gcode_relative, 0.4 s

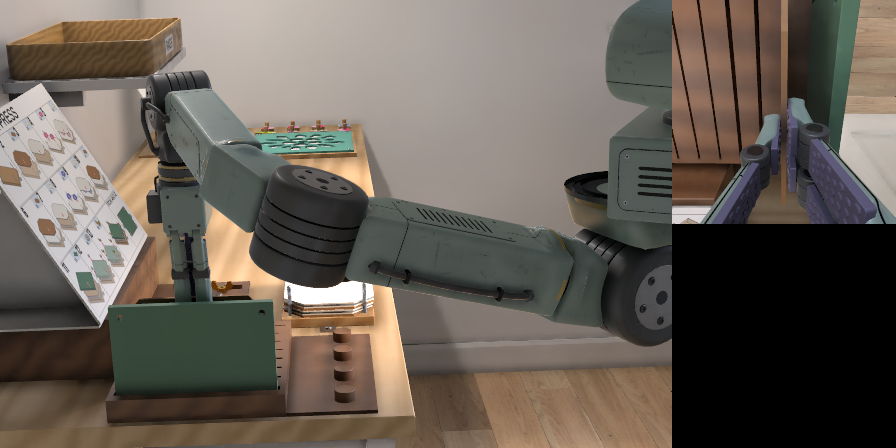R 749 35 137, 0 0 -100, -46 89 0, 3. Base. Camera -13 1129 587, 44 -86 -27, -89 -45 -3

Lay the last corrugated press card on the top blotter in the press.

G91 G1 X1.1 Y-8.0 Z38.6 A-0.1 B-1.6 C1.5 S0.1
